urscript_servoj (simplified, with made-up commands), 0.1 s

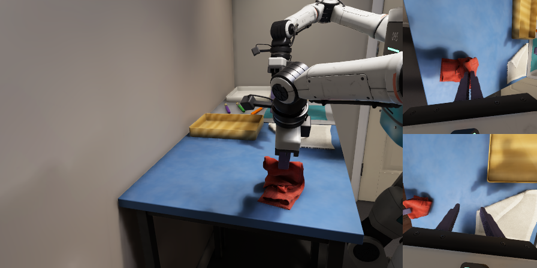R joints 116 36 -113 106 -68 66 -107, 443 -98 142, 3 21 -98, -17 -96 -21, 60. L joints 99 72 -107 117 -70 59 40, 405 208 90, 6 -50 -86, 3 -86 50, 5. Torso joints 324. Base. Camera 379 882 416, 31 -89 -34, -95 -31 -7
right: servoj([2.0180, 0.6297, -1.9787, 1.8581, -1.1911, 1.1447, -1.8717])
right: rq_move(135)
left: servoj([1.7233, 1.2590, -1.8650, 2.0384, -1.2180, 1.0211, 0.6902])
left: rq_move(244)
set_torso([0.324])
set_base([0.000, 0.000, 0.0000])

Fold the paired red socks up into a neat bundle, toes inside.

right: servoj([2.0197, 0.5678, -1.9700, 1.8733, -1.1993, 1.1185, -1.7788])
left: servoj([1.6302, 1.3639, -1.8773, 1.9851, -1.1165, 0.9266, 0.5551])
left: rq_move(255)
set_base([0.000, 0.000, 0.0002])
